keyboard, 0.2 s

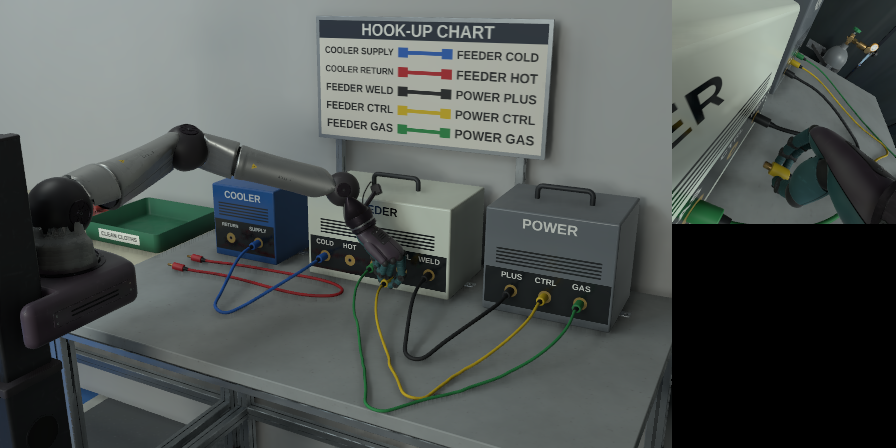R 106 665 1629, -1 97 22, 83 13 -54, 14, tips 15 31 124, 23 60 125, 6 60 125, -10 43 56, -22 41 51. Base. Camera 1547, -1 31 95, 100 2 0

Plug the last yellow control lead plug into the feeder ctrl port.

> d8 r1 w19 k1 j1 x14
